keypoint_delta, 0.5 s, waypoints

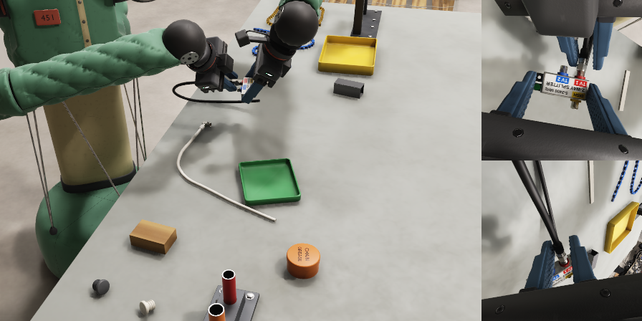R -38 602 1162, 42 72 55, 10 -64 76, 20. L 4 601 1133, -46 83 31, 14 -28 95, 62. Camera 700, -2 58 81, 100 3 0

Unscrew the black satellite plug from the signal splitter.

R496560461515376599508389548 L500500500498502490500497508
